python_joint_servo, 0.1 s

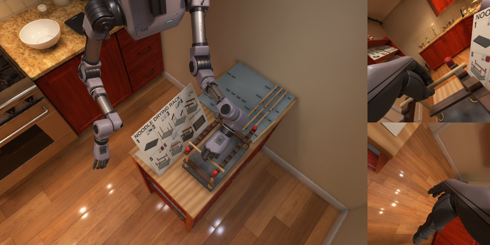R joints -17 23 97 -5 -69 0, 300 -495 46, -40 -46 -79, 91 -8 -41, 96, tips 15 -12 123, 26 105 124, 5 106 125, -16 106 122, -40 102 103. L joints 39 -17 64 37 -76 -64, 627 -47 223, 11 -33 -94, -30 89 -34, 6, tips 15 -37 124, 21 -58 126, 5 -59 125, -12 -43 56, -28 -40 50. Torso joints 692. Base. Camera 933 -335 1204, -44 25 -86, 48 88 0
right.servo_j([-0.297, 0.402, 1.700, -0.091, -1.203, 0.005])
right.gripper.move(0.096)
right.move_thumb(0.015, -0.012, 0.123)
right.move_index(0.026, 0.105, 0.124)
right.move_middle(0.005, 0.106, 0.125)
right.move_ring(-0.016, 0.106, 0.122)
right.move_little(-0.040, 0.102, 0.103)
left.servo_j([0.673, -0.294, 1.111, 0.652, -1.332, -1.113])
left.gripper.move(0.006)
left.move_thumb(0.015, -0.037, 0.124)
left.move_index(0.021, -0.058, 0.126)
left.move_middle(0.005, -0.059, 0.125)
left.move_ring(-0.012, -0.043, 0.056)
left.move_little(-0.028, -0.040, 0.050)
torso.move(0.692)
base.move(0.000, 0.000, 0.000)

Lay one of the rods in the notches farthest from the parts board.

left.servo_j([0.673, -0.293, 1.110, 0.652, -1.332, -1.114])
left.gripper.move(0.000)
left.move_thumb(0.014, -0.037, 0.124)
left.move_index(0.021, -0.059, 0.126)
left.move_middle(0.005, -0.060, 0.125)
